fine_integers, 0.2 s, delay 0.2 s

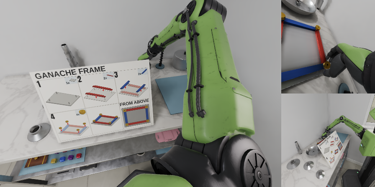R 596 -465 39, -5 -14 -99, 96 26 -9, 37, tips 14 21 124, 23 75 125, 6 71 125, -10 41 64. Base. Head -38 48. Camera 111 -48 496, 53 -41 -74, -62 -79 0
59624,-46473,3895,18720,24591,-2224,3709,1420,2127,12392,2328,7532,12494,624,7141,12479,-993,4079,6360,0,0,0,-6627,8394

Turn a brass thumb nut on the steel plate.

59675,-46506,3651,18727,24614,-2235,3595,1441,2139,12395,2343,7214,12586,627,7221,12471,-997,4068,6532,-1,0,2,-6621,8393
